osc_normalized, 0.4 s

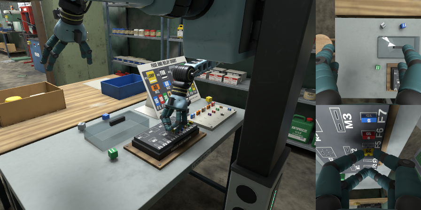R 221 29 91, -5 38 -93, -100 -2 4, 11, tips 19 -13 129, 19 14 130, -19 4 127, -19 -5 127. L 436 295 368, 45 0 -89, 0 -100 0, 112, tips 19 66 131, 19 -66 131, -19 -66 131, -19 66 131. Base. Camera -220 600 491, 62 -69 -38, -74 -67 0

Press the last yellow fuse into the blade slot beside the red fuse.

[-0.002, -0.005, -0.003, 0.000, 0.000, 0.000, 1.00, 0.000, 0.000, 0.006, 0.000, 0.000, -0.006, 0.000, -0.006, 0.000, 0.000, 0.000, 0.000, 0.000, 0.000, 0.000, 0.000, 0.000, 0.000, -1.00, 0.000, 0.000, 0.000, 0.000, 0.000, 0.000, 0.000, 0.000, 0.000, 0.000, 0.000, 0.000, 0.000, 0.000, 0.000]
